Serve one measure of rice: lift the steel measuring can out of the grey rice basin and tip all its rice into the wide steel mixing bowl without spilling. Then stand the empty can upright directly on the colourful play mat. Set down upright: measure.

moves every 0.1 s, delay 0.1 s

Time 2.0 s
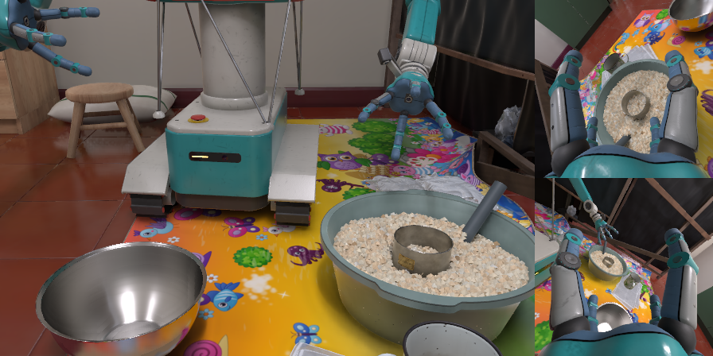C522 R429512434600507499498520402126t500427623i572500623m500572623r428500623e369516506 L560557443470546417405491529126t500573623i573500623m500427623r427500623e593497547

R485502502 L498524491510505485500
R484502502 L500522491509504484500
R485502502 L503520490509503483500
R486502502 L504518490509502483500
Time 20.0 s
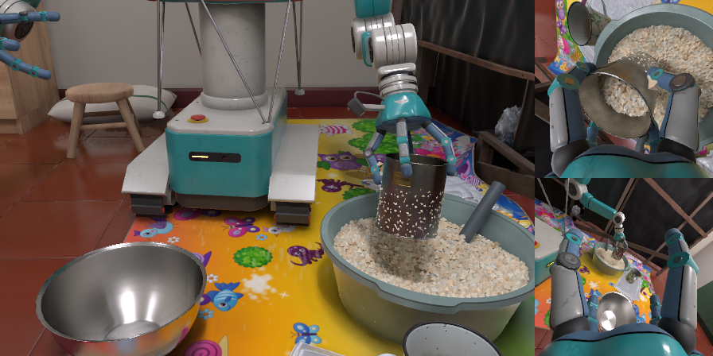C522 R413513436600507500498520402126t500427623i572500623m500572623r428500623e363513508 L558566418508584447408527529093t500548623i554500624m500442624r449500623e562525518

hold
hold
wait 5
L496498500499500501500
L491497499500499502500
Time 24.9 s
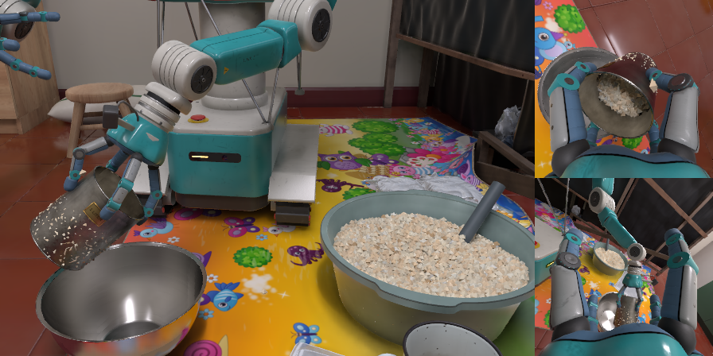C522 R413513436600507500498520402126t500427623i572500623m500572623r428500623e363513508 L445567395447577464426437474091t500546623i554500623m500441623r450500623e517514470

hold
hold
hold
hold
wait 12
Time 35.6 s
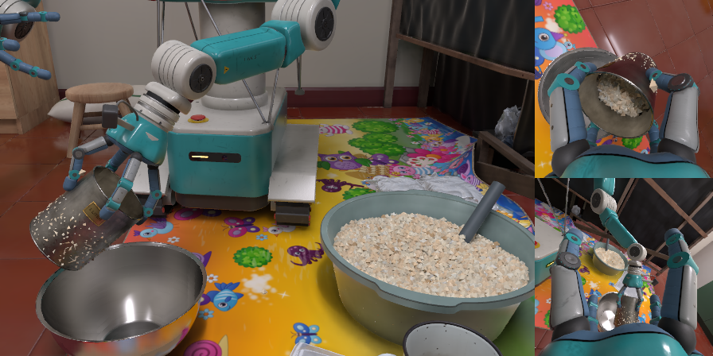C522 R413513436600507500498520402126t500427623i572500623m500572623r428500623e363513508 L445567395447577464426437474091t500546623i554500624m500441623r450500623e521514467

L502499499500499502500e509500492
L499499499501499505500e500501501
L500500497501497507500t500474494i450500484m500548490r544500486
L499503496502496509500
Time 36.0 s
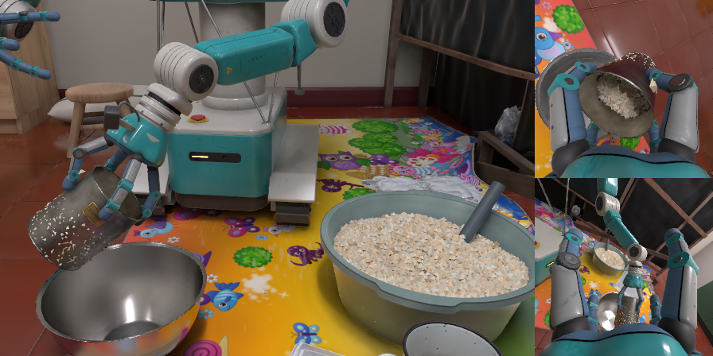C522 R413513436600507500498520402126t500427623i572500623m500572623r428500623e363513508 L445567394444575464430434471091t500546623i554500623m500441623r450500623e523514465

L498503495503495512500
L498503493503494514500
L498505493503493516500
L497506492504492517500
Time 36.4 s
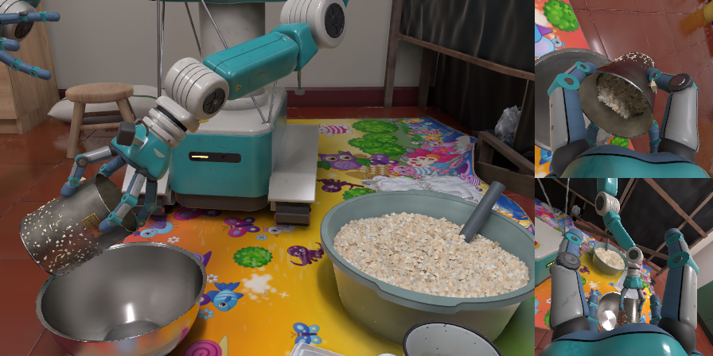C522 R413513436600507500498520402126t500427623i572500623m500572623r428500623e363513508 L444569391434565463446425462091t500546623i554500623m500441623r450500623e523514465

L497505492504492517500
L498504493504492517500
L500503494504492517500
L501502495505492517500
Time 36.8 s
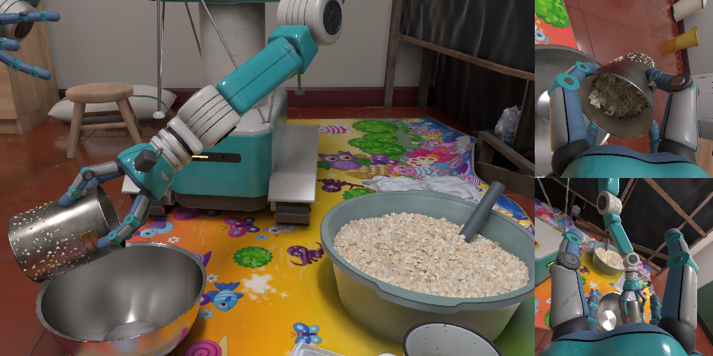C522 R413513436600507500498520402126t500427623i572500623m500572623r428500623e363513508 L443571388425551458471418451091t500545623i554500623m500441623r450500623e521512462

L501500496505492516500
L500497498504492516500
L501496499504492516500
L501495500504493516500
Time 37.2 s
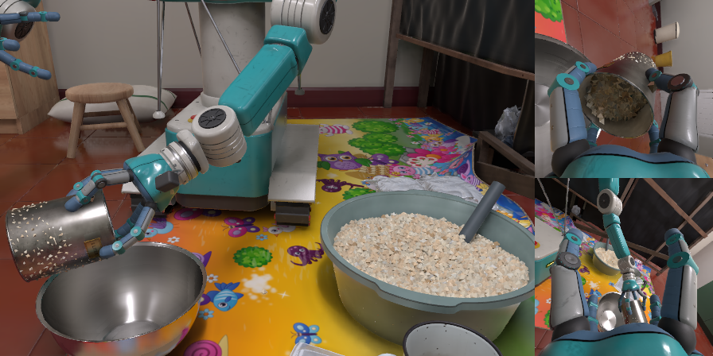C522 R413513436600507500498520402126t500427623i572500623m500572623r428500623e363513508 L443571386421537452496418443091t500545623i554500623m500441623r450500623e517510463

L501494499504493516500e498502502
L502494499504493516500e499502501
L502494500504493515500e500501501
L502492500503494514500e500499500
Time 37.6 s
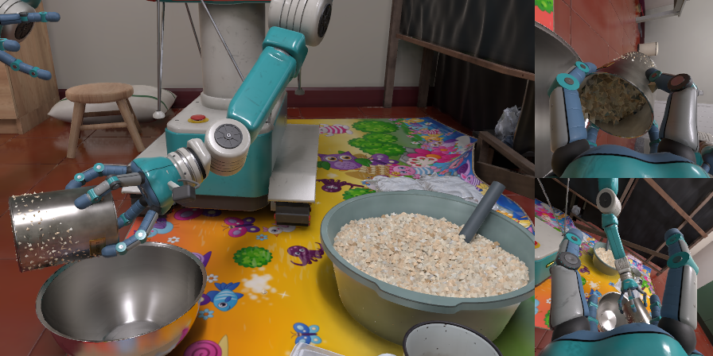C522 R413513436600507500498520402126t500427623i572500623m500572623r428500623e363513508 L444568386420524446519424438091t500545623i554500623m500441623r451500623e517510463

L502492500501496513500e500499500
L503492500499497512500
L502490501498498510500
L502488501496499509500
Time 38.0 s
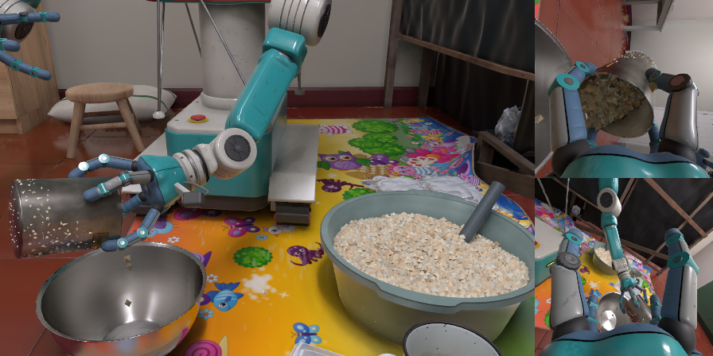C522 R413513436600507500498520402126t500427623i572500623m500572623r428500623e363513508 L445565386420511442534429439091t500545623i554500623m500441623r451500623e517511463

L502489502495500508500
L502489502495500508500
L503489502495500508500
L503489502495500507500
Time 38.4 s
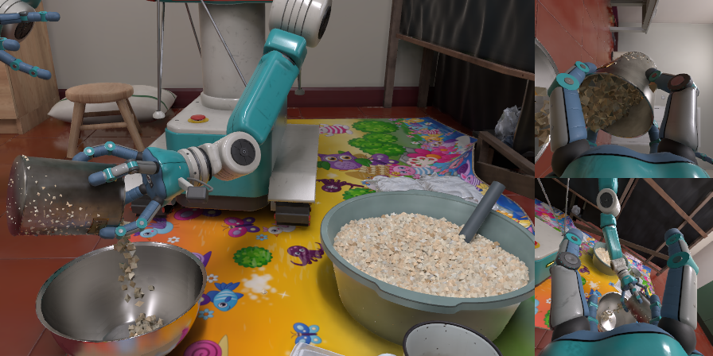C522 R413513436600507500498520402126t500427623i572500623m500572623r428500623e363513508 L446560387419499441542429443091t500545623i554500623m500441623r451500623e517511463

L503489501495500506500
L502490502495500506500
L502490502496500506500
L502490501496500506500
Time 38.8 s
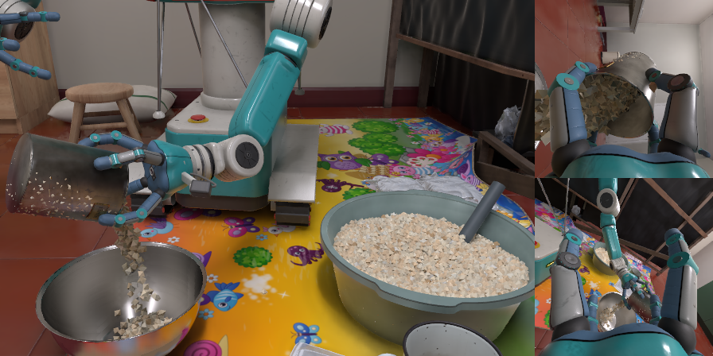C522 R413513436600507500498520402126t500427623i572500623m500572623r428500623e363513508 L448555387420489441548430447091t500545623i554500623m500441623r451500623e517511463

L501490502496500506500
L502490501496500506500
L502491502496500505500
L502490501496500505500
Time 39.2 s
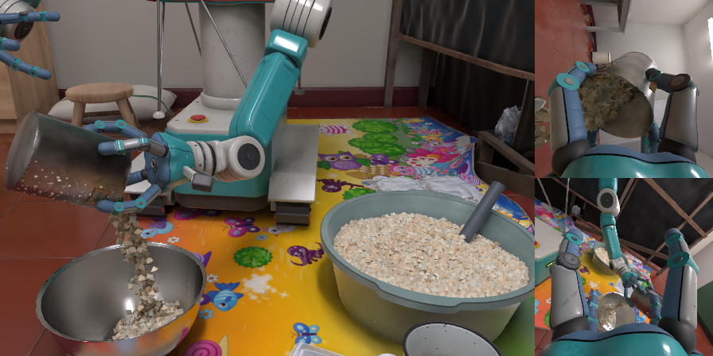C522 R413513436600507500498520402126t500427623i572500623m500572623r428500623e363513508 L449551388421480442553431451091t500545623i554500623m500441623r451500623e517511463

L502490502496500506500
L502490502496500506500
L502491502496500505500
L503490502496500506500
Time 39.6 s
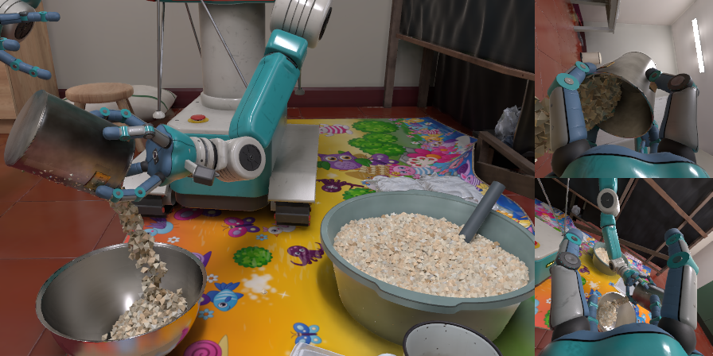C522 R413513436600507500498520402126t500427623i572500623m500572623r428500623e363513508 L450546389422471444558432454091t500545623i554500623m500441623r451500623e517511463

L503489502495500507500e502500502
L504487502495500507500e502501502
L504489503495500507500e501499502
L504489503495500506500e500497500
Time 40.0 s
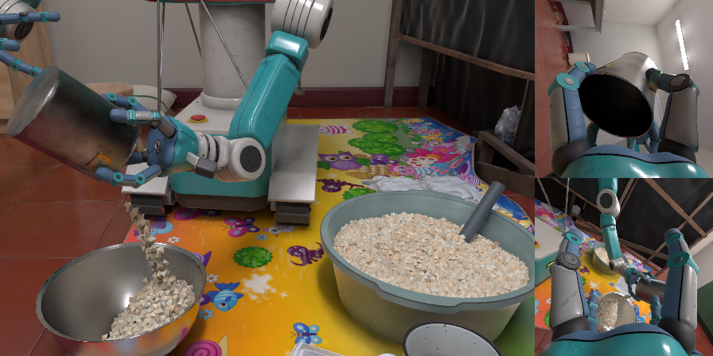C522 R413513436600507500498520402126t500427623i572500623m500572623r428500623e363513508 L451540390426460446565436459091t500545623i554500623m500441623r451500623e517511463

L503491503496500505500e500499500
L502491501497500504500e500498500
L501496501498500503500e499498500
L500497500e499499500
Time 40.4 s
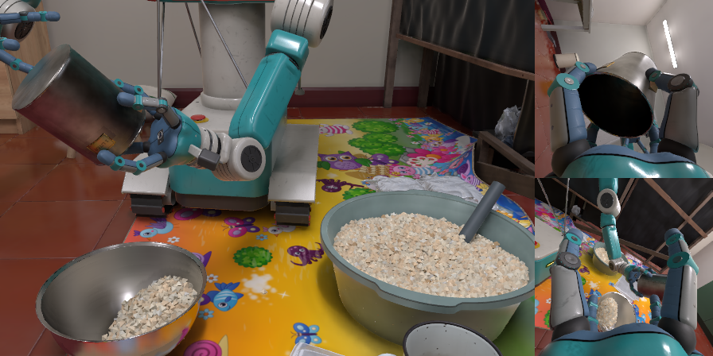C522 R413513436600507500498520402126t500427623i572500623m500572623r428500623e363513508 L453537391428454448568438462091t500545623i554500623m500441623r451500623e517511462

L500499500499500501500
hold
hold
hold
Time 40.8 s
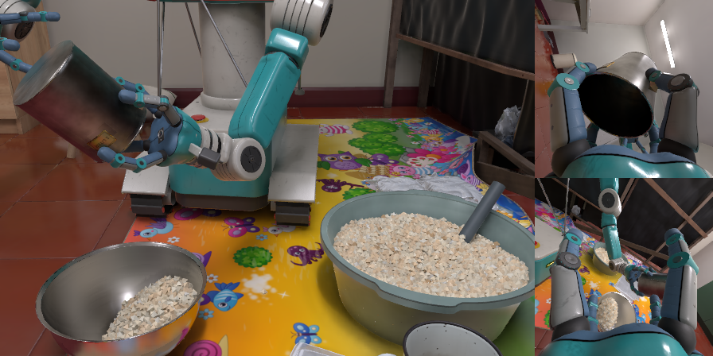C522 R413513436600507500498520402126t500427623i572500623m500572623r428500623e363513508 L453536391429453448569438462091t500545623i554500623m500441623r451500623e517510461

hold
hold
L499501500
hold
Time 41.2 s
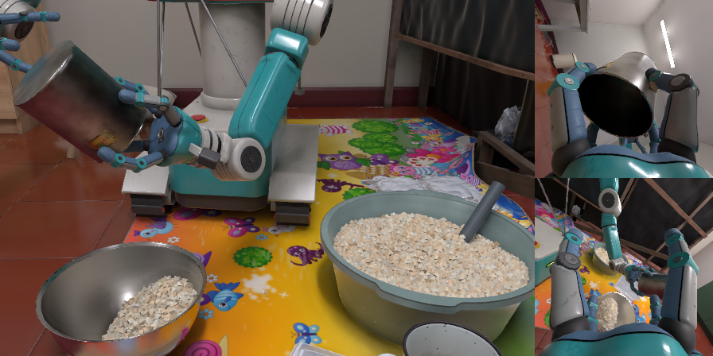C522 R413513436600507500498520402126t500427623i572500623m500572623r428500623e363513508 L453536391429453448569438462091t500545623i554500623m500441623r451500623e517510461

hold
hold
hold
hold
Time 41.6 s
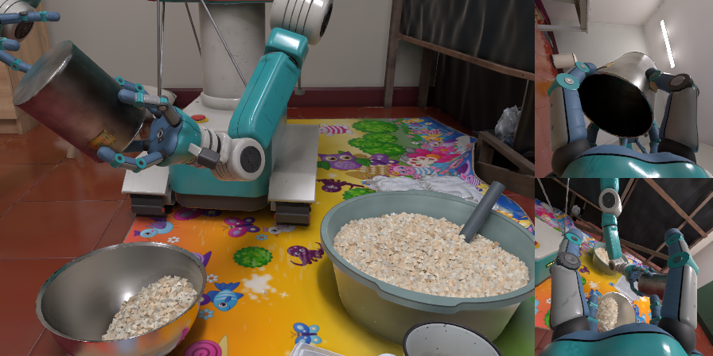C522 R413513436600507500498520402126t500427623i572500623m500572623r428500623e363513508 L453536391429453448569438462091t500545623i554500623m500441623r451500623e517510461

hold
hold
hold
hold
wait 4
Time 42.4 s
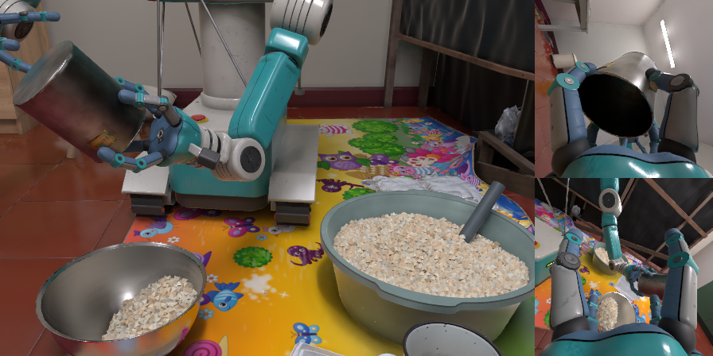C522 R413513436600507500498520402126t500427623i572500623m500572623r428500623e363513508 L453536391429453448569438462091t500545623i554500623m500441623r451500623e517510461

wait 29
L500501500499500499500
L500501501498501498500
L501501502496502496500
L503501502494503494500
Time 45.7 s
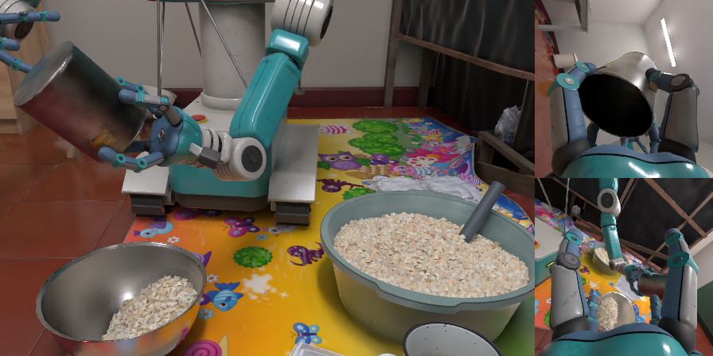C522 R413513436600507500498520402126t500427623i572500623m500572623r428500623e363513508 L453536392427453450567436462091t500545623i554500623m500441623r451500623e518511463

L504501503493504491500
L504500505492505489500
L505500506490505488500
L506500506489506487500
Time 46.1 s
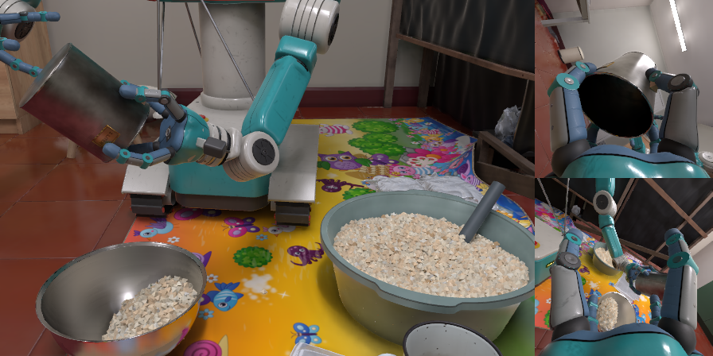C522 R413513436600507500498520402126t500427623i572500623m500572623r428500623e363513508 L454537394418460460554423466091t500545623i554500623m500441623r451500623e523516469

L506499506489507487500
L506499507489507487500
L505500507489506487500
L505499507488506486500
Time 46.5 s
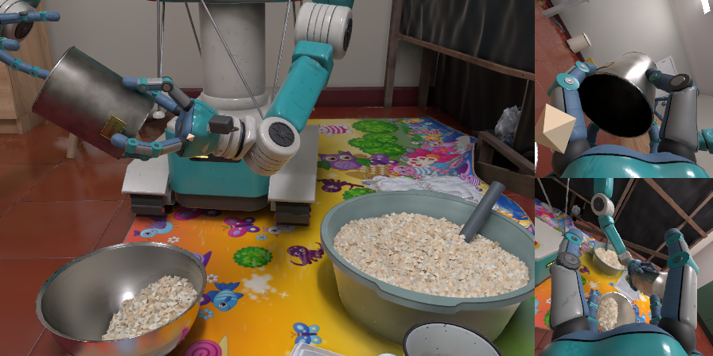C522 R413513436600507500498520402126t500427623i572500623m500572623r428500623e363513508 L456537397408472474534409476091t500545623i554500623m500441623r450500623e531519470

L506499506488506486500
L506499506489506487500
L505500507489507487500
L505499507489507487500
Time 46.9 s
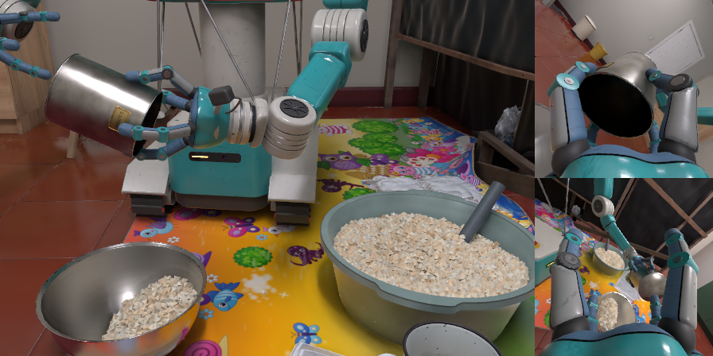C522 R413513436600507500498520402126t500427623i572500623m500572623r428500623e363513508 L458537400402488486513401490091t500545623i554500623m500441623r450500623e539521470

L505499507489506486500
L506500507489506486500
L506503508489506487500
L507506510489506487500
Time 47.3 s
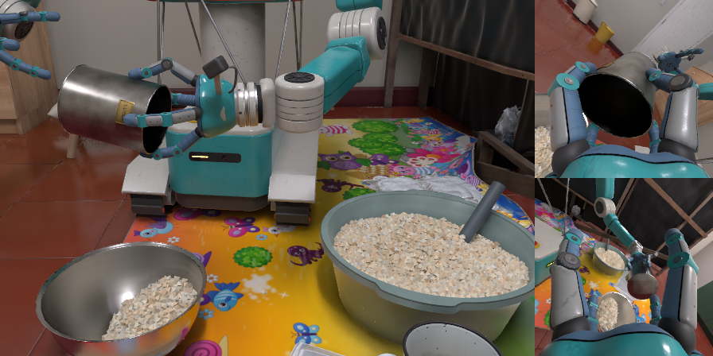C522 R413513436600507500498520402126t500427623i572500623m500572623r428500623e363513508 L461537403400508496492401506091t500545623i554500623m500441623r450500623e546520469

L508509512489507486500
L508511512490507487500
L508515513490506487500e519497498
L509518515489506486500e519498500
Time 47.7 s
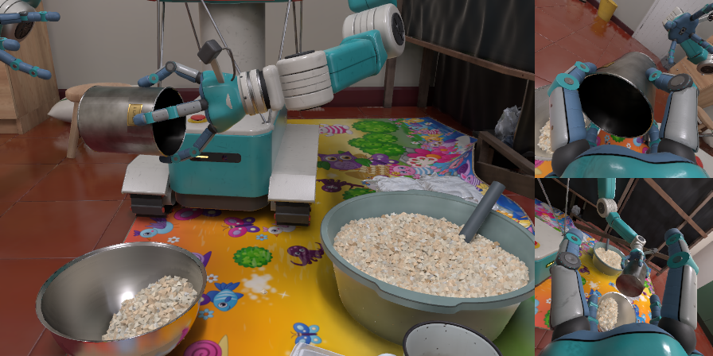C522 R413513436600507500498520402126t500427623i572500623m500572623r428500623e363513508 L464542409404528503473407524091t500545623i554500623m500441623r450500623e554520468

L510519516489507486500
L510519515489507487500
L510519515489506487500
L509519516489506487500
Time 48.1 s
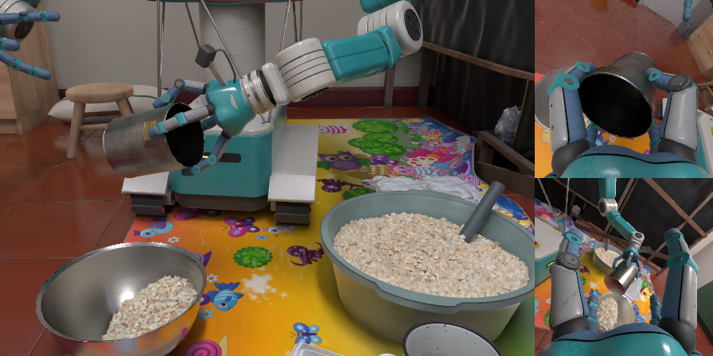C522 R413513436600507500498520402126t500427623i572500623m500572623r428500623e363513508 L468551415412548506458419542091t500545623i554500623m500441623r450500623e560519469

L509519516489507486500
L509519516489507486500
L510519516489506486500
L510519516489506486500
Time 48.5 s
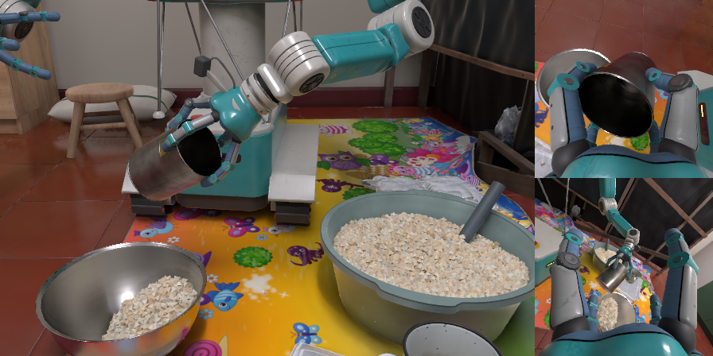C522 R413513436600507500498520402126t500427623i572500623m500572623r428500623e363513508 L473560422425566504448438559091t500545623i554500623m500441623r450500623e565519471

L509519515489506486500
L508519516490506487500
L509519516490506487500
L509520516489507486500
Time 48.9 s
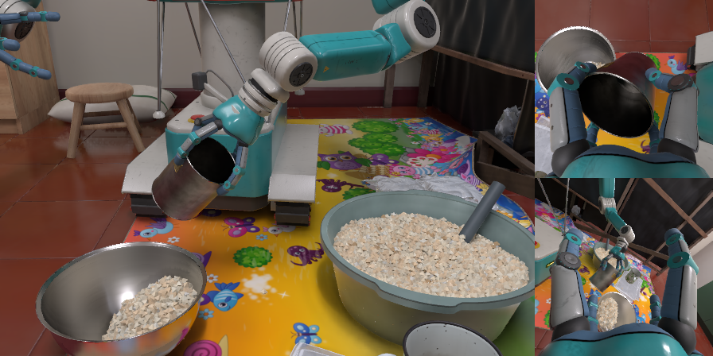C522 R413513436600507500498520402126t500427623i572500623m500572623r428500623e363513508 L477568429440580498444460572091t500545623i554500623m500441623r450500623e567519473

L508521515489507486500
L507522513489506486500
L506524510489506486500
L504526509489506486500
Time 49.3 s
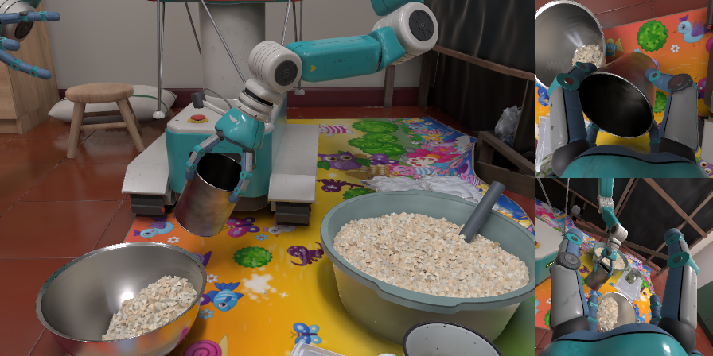C522 R413513436600507500498520402126t500427623i572500623m500572623r428500623e363513508 L481578435458590488445485582091t500545623i554500623m500441623r450500623e565521476

L502528506490507486500
L501529504490506487500
L499529502490506488500e483503499
L499527502491505489500e482502499
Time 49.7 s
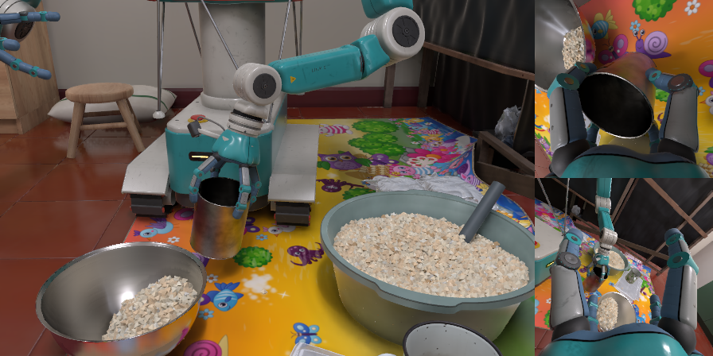C522 R413513436600507500498520402126t500427623i572500623m500572623r428500623e363513508 L482590437474594477453509588091t500545623i554500623m500441623r450500623e559523477

L500524500492504490500e483502500
L500521501494504493500
L499518501496503495500
L499514501498501497500
